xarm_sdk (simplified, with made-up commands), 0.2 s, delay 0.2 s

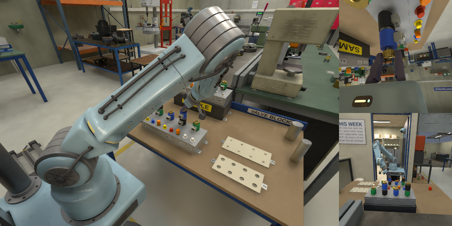R 564 -6 164, 6 56 -82, -100 9 0, 27. Base. Camera -3 -343 572, 67 50 -55, 60 -80 0
arm.set_servo_cartesian([564.2, -6.4, 164.4, -179.7, 34.4, -95.3])
arm.set_gripper_position(316)
base.move(0.0, 0.0, 0.0)

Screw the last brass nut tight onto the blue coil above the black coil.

arm.set_servo_cartesian([564.2, -6.7, 161.6, -179.6, 34.1, -94.5])
arm.set_gripper_position(493)
base.move(0.0, -0.1, 0.0)
